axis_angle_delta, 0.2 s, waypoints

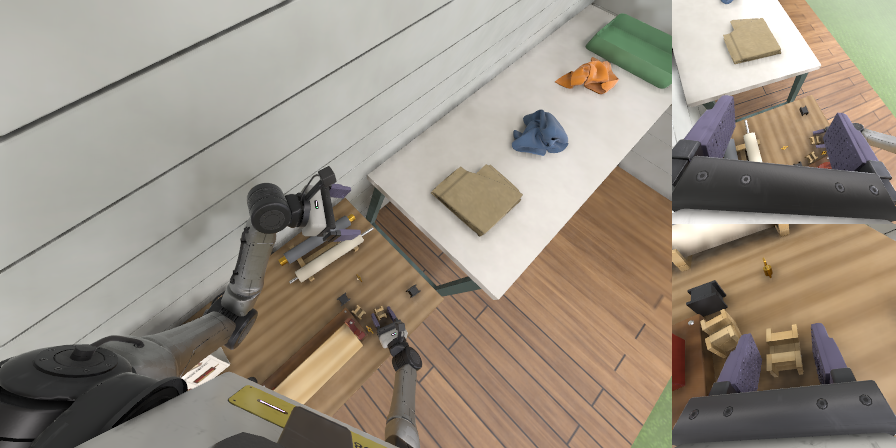R 281 -140 30, 68 62 -39, 68 -74 0, 54. L 424 71 511, 44 -76 -47, -86 -50 0, 94. Base. Camera 212 19 1001, 34 13 -93, 35 -94 0

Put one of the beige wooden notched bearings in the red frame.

right position: 0.0 0.0 0.0; rotation: -0.60 0.79 0.08 0.1; gripper: 4.8
left position: 0.0 0.0 0.0
base: 0.0 0.0 0.0
